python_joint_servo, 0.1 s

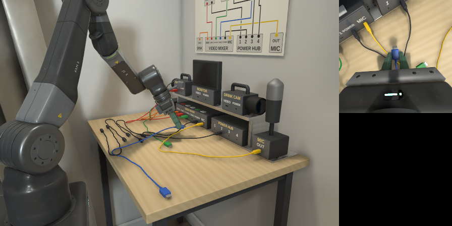R joints -44 40 94 -39 39 91, 543 273 56, 43 -14 -89, -30 -95 0, 20. Torso joints 369. Base. Camera 207 -629 375, 30 91 -27, 95 -32 -3
arm.servo_j([-0.768, 0.694, 1.647, -0.686, 0.688, 1.590])
arm.gripper.move(0.020)
torso.move(0.369)
base.move(0.000, 0.000, 0.000)

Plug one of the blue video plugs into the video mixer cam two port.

arm.servo_j([-0.790, 0.752, 1.525, -0.631, 0.667, 1.404])
arm.gripper.move(0.000)
